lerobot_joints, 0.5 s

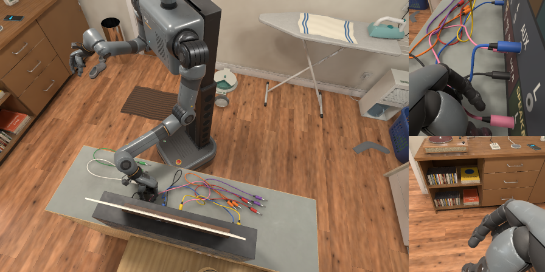R joints -6 21 -19 135 -15 -96 104, 484 -254 252, 46 30 -83, 32 -93 -16, 11, tips 17 27 124, 25 65 125, 6 44 75, -13 40 67. L joints 9 7 5 76 -28 -97 167, 474 468 48, 40 41 -82, 89 -38 25, 12, tips 17 -27 123, 25 -66 125, 6 -44 75, -13 -40 67. Torso joints 797. Base. Camera 456 823 1076, -32 -41 -85, -83 56 5
{"right_j1.pos": -6.1, "right_j2.pos": 20.8, "right_j3.pos": -19.4, "right_j4.pos": 134.5, "right_j5.pos": -14.5, "right_j6.pos": -95.9, "right_j7.pos": 104.1, "right_grip.pos": 12, "right_thumb_x.pos": 17.1, "right_thumb_y.pos": 26.8, "right_thumb_z.pos": 123.7, "right_index_x.pos": 25.2, "right_index_y.pos": 65.4, "right_index_z.pos": 124.8, "right_middle_x.pos": 5.6, "right_middle_y.pos": 43.9, "right_middle_z.pos": 74.6, "right_ring_x.pos": -13.1, "right_ring_y.pos": 40.2, "right_ring_z.pos": 66.7, "left_j1.pos": 9.5, "left_j2.pos": 7.2, "left_j3.pos": 4.9, "left_j4.pos": 76.4, "left_j5.pos": -28.5, "left_j6.pos": -97.2, "left_j7.pos": 166.8, "left_grip.pos": 12, "left_thumb_x.pos": 17.2, "left_thumb_y.pos": -26.6, "left_thumb_z.pos": 123.2, "left_index_x.pos": 25.3, "left_index_y.pos": -66.1, "left_index_z.pos": 124.6, "left_middle_x.pos": 5.6, "left_middle_y.pos": -43.8, "left_middle_z.pos": 74.6, "left_ring_x.pos": -13.1, "left_ring_y.pos": -40.2, "left_ring_z.pos": 66.8, "t1.pos": 796.7, "forward.pos": 0.0, "left.pos": 0.0, "turn_left.pos": 0.0}

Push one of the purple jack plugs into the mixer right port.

{"right_j1.pos": -6.1, "right_j2.pos": 20.8, "right_j3.pos": -19.5, "right_j4.pos": 134.4, "right_j5.pos": -14.6, "right_j6.pos": -95.9, "right_j7.pos": 104.1, "right_grip.pos": 12, "right_thumb_x.pos": 17.0, "right_thumb_y.pos": 26.5, "right_thumb_z.pos": 123.8, "right_index_x.pos": 25.4, "right_index_y.pos": 65.3, "right_index_z.pos": 124.8, "right_middle_x.pos": 5.6, "right_middle_y.pos": 43.8, "right_middle_z.pos": 74.1, "right_ring_x.pos": -13.2, "right_ring_y.pos": 40.0, "right_ring_z.pos": 66.6, "left_j1.pos": 1.2, "left_j2.pos": 5.6, "left_j3.pos": -1.6, "left_j4.pos": 92.3, "left_j5.pos": -31.4, "left_j6.pos": -101.1, "left_j7.pos": 159.2, "left_grip.pos": 12, "left_thumb_x.pos": 16.7, "left_thumb_y.pos": -26.0, "left_thumb_z.pos": 123.1, "left_index_x.pos": 25.3, "left_index_y.pos": -66.0, "left_index_z.pos": 124.6, "left_middle_x.pos": 5.6, "left_middle_y.pos": -43.7, "left_middle_z.pos": 73.9, "left_ring_x.pos": -13.3, "left_ring_y.pos": -39.8, "left_ring_z.pos": 66.6, "t1.pos": 797.0, "forward.pos": 0.0, "left.pos": 0.0, "turn_left.pos": 0.0}
